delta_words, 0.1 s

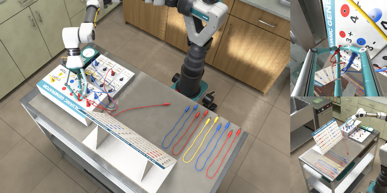R -314 1039 677, 5 75 -66, 84 33 44, 10, tips 0 -11 199, 10 6 197, -11 5 199. Base. Camera 1157, 1 84 55, 100 -1 0

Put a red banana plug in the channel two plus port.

R up 4 near 2 tipaway 0 open 3t500499499i502501501m500500500 B500500500
